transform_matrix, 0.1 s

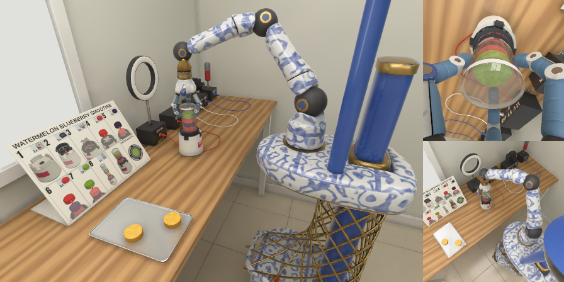R 544 72 199, 0 -1 -100, 100 -8 0, 63, tips 0 -41 146, 34 20 146, -33 20 146. Base. Camera 2 920 585, 40 -79 -47, -90 -44 -3
matrix: 0.082 0.997 -0.005 0.544 0.997 -0.082 -0.009 0.072 -0.010 -0.004 -1.000 0.199; gripper: 0.063; thumb: 0.000 -0.041 0.146; index: 0.034 0.020 0.146; middle: -0.033 0.020 0.146
base: 0.000 0.000 0.000

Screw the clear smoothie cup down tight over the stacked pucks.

matrix: 0.517 0.856 -0.001 0.545 0.856 -0.517 -0.010 0.072 -0.009 0.005 -1.000 0.196; gripper: 0.048; thumb: 0.000 -0.010 0.135; index: -0.008 -0.001 0.124; middle: 0.008 -0.001 0.124
